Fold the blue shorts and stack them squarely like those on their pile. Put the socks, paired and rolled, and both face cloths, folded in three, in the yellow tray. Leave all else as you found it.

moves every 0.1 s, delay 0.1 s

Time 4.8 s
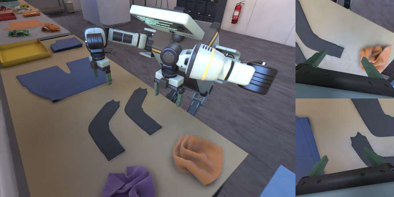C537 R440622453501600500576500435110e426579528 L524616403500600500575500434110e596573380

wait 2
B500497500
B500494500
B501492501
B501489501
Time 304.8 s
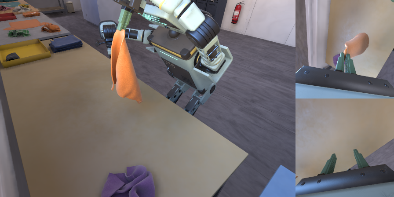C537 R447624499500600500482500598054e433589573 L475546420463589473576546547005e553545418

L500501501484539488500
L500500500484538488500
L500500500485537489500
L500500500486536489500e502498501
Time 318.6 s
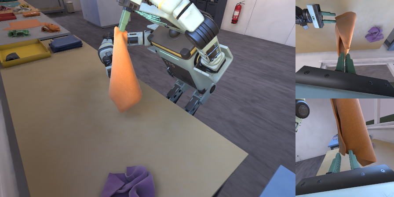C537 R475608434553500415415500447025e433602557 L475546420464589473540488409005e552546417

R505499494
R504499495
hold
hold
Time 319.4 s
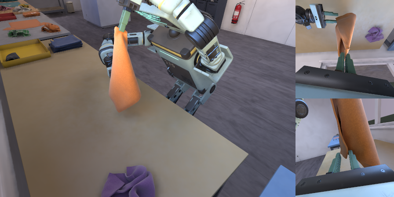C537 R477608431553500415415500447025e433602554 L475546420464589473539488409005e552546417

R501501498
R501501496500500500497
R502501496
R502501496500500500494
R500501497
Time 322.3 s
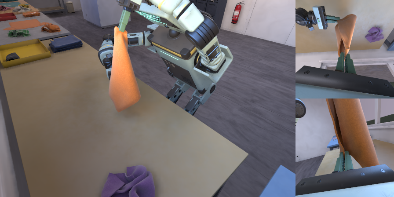C537 R476608428553500415415500447004e434602551 L475546420464589473539488409005e552546417

hold
hold
hold
hold
hold
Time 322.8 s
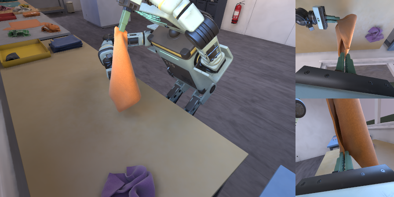C537 R476608428553500415415500447004e434602551 L475546420464589473539488409005e552546417

hold
hold
hold
hold
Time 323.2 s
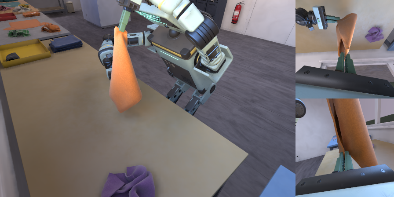C537 R476608428553500415415500447004e434602551 L475546420464589473539488409005e552546417

hold
hold
hold
hold
hold
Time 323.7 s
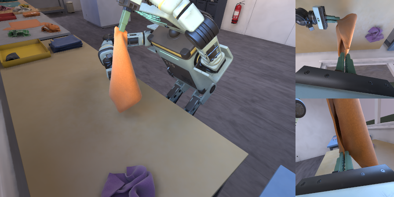C537 R476608428553500415415500447004e434602551 L475546420464589473539488409005e552546417

hold
hold
hold
hold
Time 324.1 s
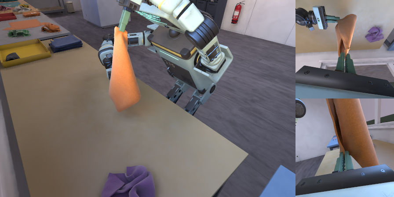C537 R476608428553500415415500447004e434602551 L475546420464589473539488409005e552546417

hold
hold
hold
hold
hold
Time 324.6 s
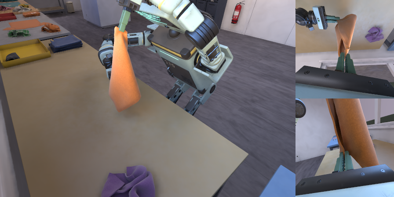C537 R476608428553500415415500447004e434602551 L475546420464589473539488409005e552546417

hold
hold
hold
hold
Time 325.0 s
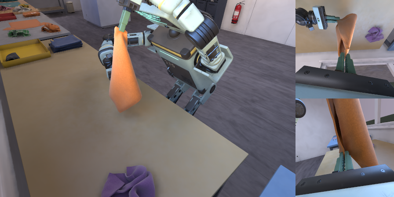C537 R476608428553500415415500447004e434602551 L475546420464589473539488409005e552546417

hold
hold
hold
hold
hold
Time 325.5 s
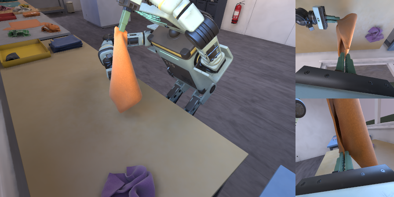C537 R476608428553500415415500447004e434602551 L475546420464589473539488409005e552546417

hold
hold
hold
hold
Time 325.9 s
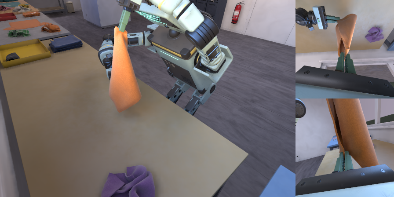C537 R476608428553500415415500447004e434602551 L475546420464589473539488409005e552546417

hold
hold
hold
R497499504502499502500 L501501500503494501500
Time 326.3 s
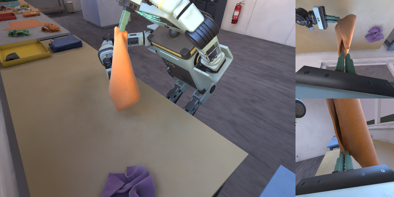C537 R476608428553500415415500447004e434602551 L475546420464589473539488409005e552546417

R494499509505498503500 L502503500506487502500
R491498513506497504500 L503504500507484501500
R489498514506497504500 L504505500507485501500
R487497516506498504500 L504506500507485502500
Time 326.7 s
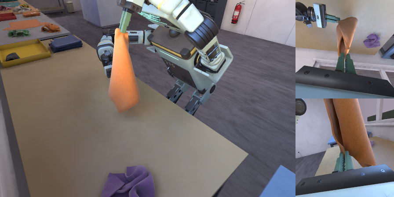C537 R473608432555508417417499445004e433595554 L476548420467591474556496417005e552546418

R487496517507498504500e503470513 L504506499507484502500
R487495518507497504500e504470512 L504506499508484501500
R486495518506498504500e505473511 L504506499508484501500
R487495517506498504500e505477511 L504506499507484502500
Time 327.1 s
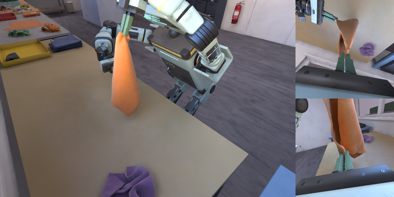C537 R468606439557518420418500442004e434583560 L478550419470593476572505431005e552547416

R489495516507498505500 L504507500507485502500
R489493515508498506500 L504506500508486501500
R489493515509499506500 L503506499509487501500
R490492515509500507500e508479508 L503506499510487501500
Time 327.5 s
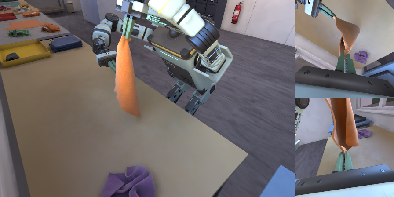C537 R462604446557530424420500440004e437572564 L479553419473594481585514450005e552549414

R490491515509500507500e507483509 L503507499510487501500
R490490515509500507500e507484507 L503507499509487502500
R490488515509500507500e508484506 L503507499509487502500
R491487514510500507500e507487505 L503506500509487501500
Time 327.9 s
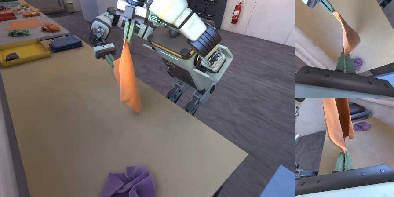C537 R458600453553546429420500440004e440564568 L481556419474596489593522470005e554551411

R492487514510500507500e506489503 L503506500509487501500
R492486513509500507500e507488502 L502507499509487502500
R493486512509500507500e507488500 L502507499510488501500
R494486510510500507500e506490497 L502506500510487501500
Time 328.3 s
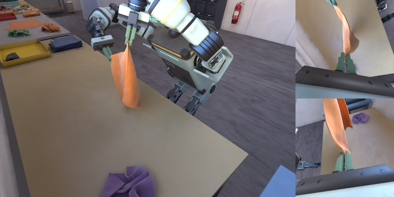C537 R453593460546563437420500440004e443559570 L482559419473596498596527495005e555554408

R494486509510500506500e505491495 L502506501509487501500
R495486508509500507500e505492495 L502507500509488500500
R496485508508500508500e505492495 L502506500509489500500
R496484507508501508500e506492494 L502507501509489499500
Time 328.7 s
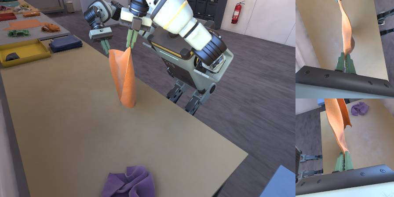C537 R451587464539575447420499440004e445555569 L483562419472596506595527517005e558556405

R496483507508501508500e506492493 L502507501509489499500e506504494
R497482506508501508500e506492491 L502507501509490499500
R497482506507501508500e506492490 L502506501509490499500
R497482506508501508500e507491489 L502506501510489499500
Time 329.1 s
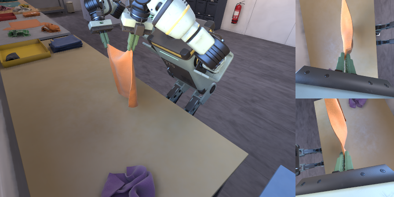C537 R449579467528585456419496441004e448551565 L484565419471595515591522535005e560559402

R497483506508501508500e507492487 L501505501510489499500
R497485505508501508500e506494487 L501505501509490499500
R497487505508501508500e506495486 L501506501509490499500
R498488504508501508500e506494486 L501504502509489499500
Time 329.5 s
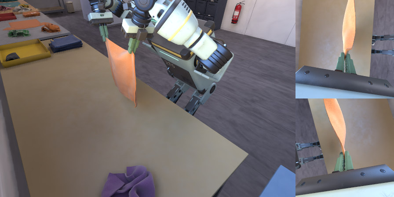C537 R448572469517593466419493442004e451548560 L484568420469592523584515552005e562562399

R498491504507501507500e506495487 L501503501509490498500
R499495502505501504500e504497492 L500501500505494499500
hold
hold
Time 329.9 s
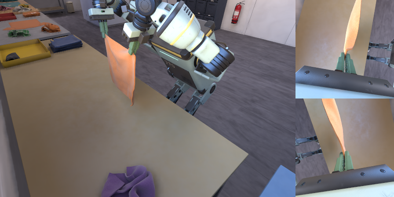C537 R447569470509596474419492442004e453546555 L485569420468590528577508563005e564564397

hold
hold
hold
hold
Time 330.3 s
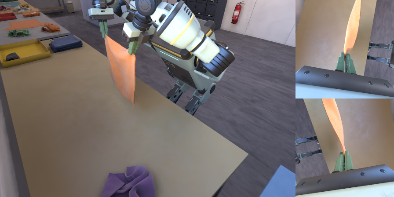C537 R447569470509596474419492442004e453546555 L484569420468590528578508563005e564564397

hold
hold
hold
hold
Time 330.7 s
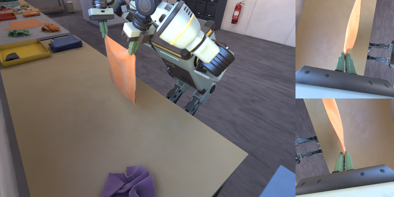C537 R447569470509596474419492442004e453546555 L484569420468590528578508563005e564564397

hold
hold
hold
hold
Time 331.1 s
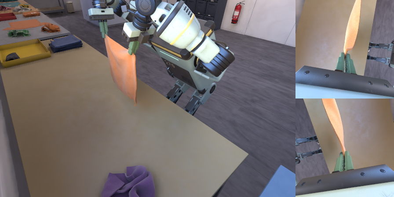C537 R447569470509596474419492442004e453546555 L484569420468590528578508563005e564564397

hold
hold
hold
hold
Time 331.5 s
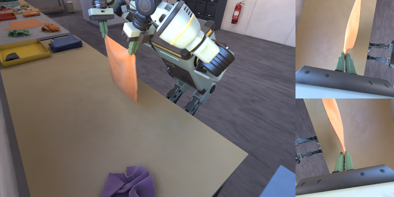C537 R447569470509596474419492442004e453546555 L484569420468590528578508563005e564564397

hold
hold
hold
hold
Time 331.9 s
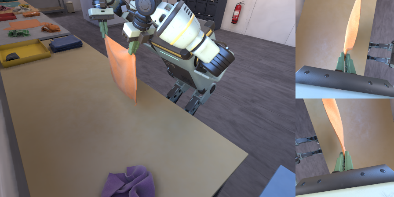C537 R447569470509596474419492442004e453546555 L484569420468590528578508563005e564564397

hold
hold
hold
hold
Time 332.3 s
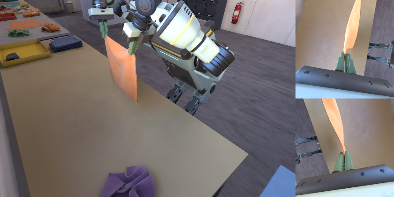C537 R447569470509596474419492442004e453546555 L484569420468590528578508563005e564564397

hold
hold
hold
hold
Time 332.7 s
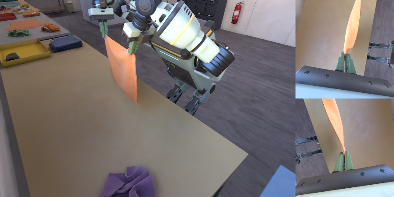C537 R447569470509596474419492442004e453546555 L484569420468590528578508563005e564564397

hold
hold
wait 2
R500512501501499499500e491511500 L501513500502501498500
R500525501503498497500e483523499 L501525500503502496500
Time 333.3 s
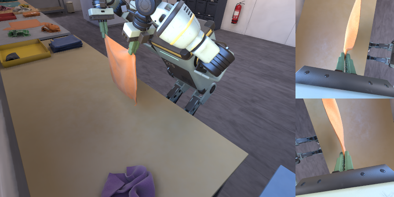C537 R447569470509596474419492442004e453546555 L484569420468590528578508563005e564564397

R499532501503498495500e480528497 L500532499503502496500
R499531500503499495500e482528497 L500532499503502496500
R498526500503499496500e487521496 L499526499503502496500
R496520497503499497500 L497519497503502497500
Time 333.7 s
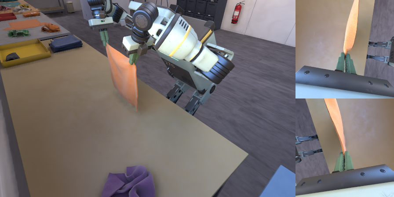C537 R447581471515597479420499440004e445557554 L485581420474591533580501560005e565571394

R492516494502499497500 L493516494502502497500
R490515492502499497500 L489515492502501497500
R488514491502499497500 L487514491502501497500
R488515491502499497500 L487514491502501497500
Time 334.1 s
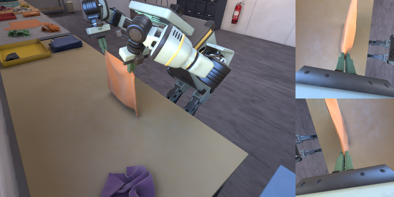C537 R444589469520596482421505439004e443562551 L482589418479590537581495558005e562574393

R487515491 L487515490501501498500
R486516490501499500500 L487516490
R485516489501500500500 L486517489
R485517489501500500500 L485517489500500499500
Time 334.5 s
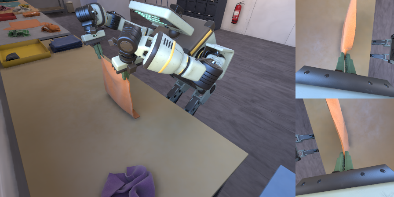C537 R438595464523596485422509438004e443566545 L476595413482590539582492557005e556577395

R484517489501500500500e503506485 L484518488
R484518488e504506484 L484517489499500499500
R485517488e503507482 L485516489
R486517489501500501500 L486517489
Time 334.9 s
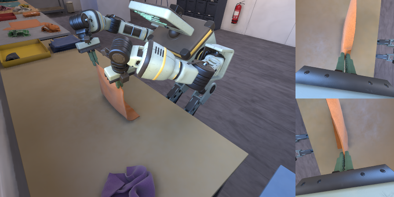C537 R432603459523596486422510438004e444569538 L469603408483591539582491557005e550580398

R486517490 L486517489499500500500
R485518490500500502500 L486517489498499501500
R485519490499501503500 L485518490
R486518489 L485519490498499501500
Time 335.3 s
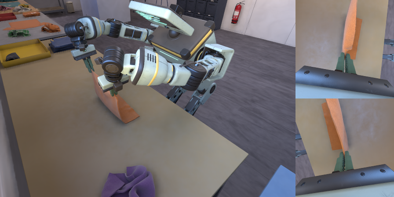C537 R425611455522597487422509438004e446574530 L463611404483591537582492557005e544583401

R485519489499500502500 L485519489498499501500
R486519489499500503500 L486519489498499502500
R487519490499501503500 L487518490498499502500
R487517491499501503500 L487516491498499501500
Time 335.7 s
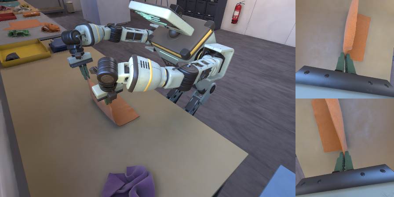C537 R419619450518597485421506439004e448579524 L457619399481592535581495558005e538586404

R488516492 L488515491498499501500
R489514492499500502500 L489515492497499501500
R491512492500501503500 L491512493497499502500
R493509494500501503500 L493509495498499502500
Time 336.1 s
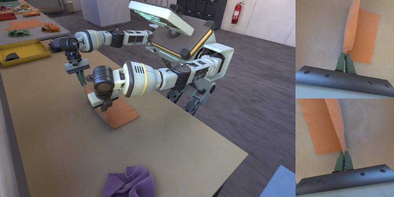C537 R414626446515598484420502439004e452584516 L452626395479592532581498559005e532588409

R496506497 L497505496
hold
hold
hold
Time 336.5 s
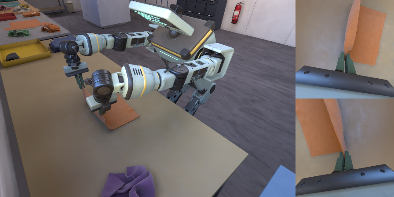C537 R412629444513598483420500440004e457587510 L450629394477593530580500560005e531589411

hold
hold
R500500499500500501500 L499500500
R498501499499500503500 L499501499498499501500
R499502500498501504500 L500503499496498503500
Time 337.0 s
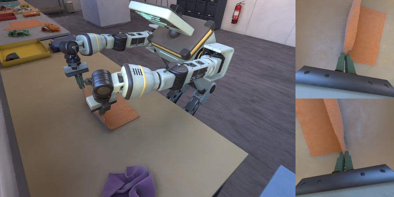C537 R412629444511598483420499440004e456586510 L450629394477593530580500560005e530589411

R501503502497501505500 L501504499496497504500
R503503501497501505500 L501504500496498504500
R502506501496502507500 L501507499495497505500
R502509501495502510500 L501511499493496507500
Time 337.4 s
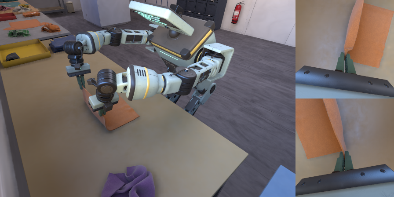C537 R412631445503598480419491442004e447583523 L450630393471593522578509562005e538590404

R504511502494502511500 L503512499492496508500
R505512503494502510500 L504512499492496508500
R506512504494502511500e492492524 L505512500491495508500e523500485
R508512505494502512500e495489522 L506513501490495508500e524500487
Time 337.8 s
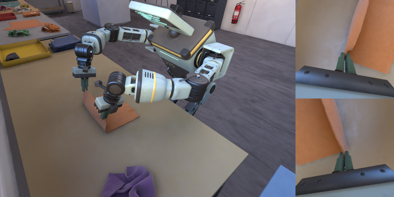C537 R414636446487595472420473446004e441581535 L451636393459591509571526565005e549593396

R510511506494501512500 L508512502489496509500
R511511507494501512500 L509512503490496509500
R510511507494502512500 L509511504490496508500
R510511507494502512500 L508511504490496508500
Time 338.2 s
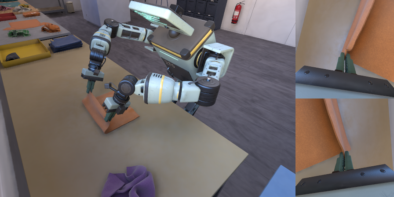C537 R418641449469588464426453451004e439577544 L455641395447585492563545564005e559594390

R510510506494501510500 L508510504491497507500
R510509506496500507500 L508510504493498506500
R508509506497501506500 L507510504494498504500
R508509506497501506500 L507509504494498504500
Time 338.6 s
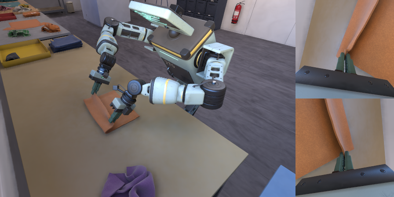C537 R422645451457580458433440456004e438575547 L458645397440577480555558560005e565596388

R507509506497501506500e499502501 L507509504494498504490
R507507505497501506500e500501499 L506508503495498504500
R506506504497501506500e500502498 L505506502495498504500
R504505504497501506500 L504505502494499504500
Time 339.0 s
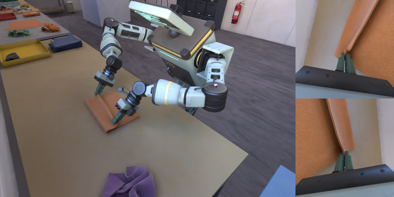C537 R425648454449573454438432460004e438576548 L461649399436572472550566556005e567599387

R502502502498500504500 L502502501496499503500
R501501501 L501501500
hold
hold
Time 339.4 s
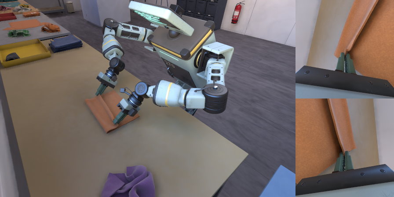C537 R426649455446569453441428462004e438577548 L462649399434568468547570554005e568600387

R498498500500500500508 L499499499500500500510
R497497499500500500516 L498497498500500500515
R497496498 L498496498
R499497498 L499497499
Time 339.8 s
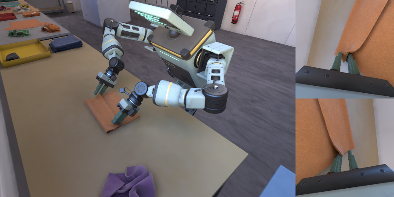C537 R425649454446569453441428462020e438577548 L461649399434568468547570554020e568600387

R503498502 L502498501
R507499505 L507499505
R510498507 L510499508
R511498508 L512499508
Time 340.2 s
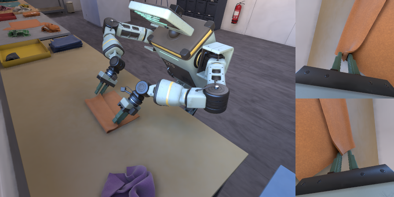C537 R427648455446569453441428462020e438577549 L462648399434568469547570554020e569600387

R510498507 L510498507
R507498505500500500503 L507497505500500500504e504495499
R504494502 L503494504
R503490499500500500504 L499490503500500500503
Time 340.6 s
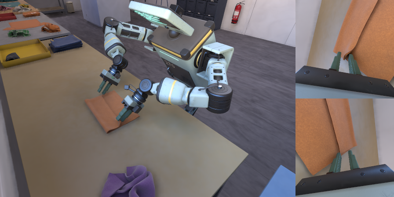C537 R431647458446569453441428462023e437576550 L467647403434568468546570554024e571599386

R503485496e505488497 L497485503
R504482494500500500503e505489496 L497482504500500500503
R505482494e502496498 L497482505
R504485494501500499503e499502500 L497485505500500499503
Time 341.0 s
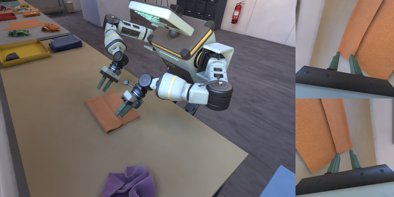C537 R432640456445569453442428462030e439572550 L466640404434568468546570554030e571596386

R502490495505500495500e501500496 L497489504502501493500
R501493494510500490503 L497492503505502486504
R500494492512500488500 L496494503506502483500
R498495491511499487504 L495495502506502483503
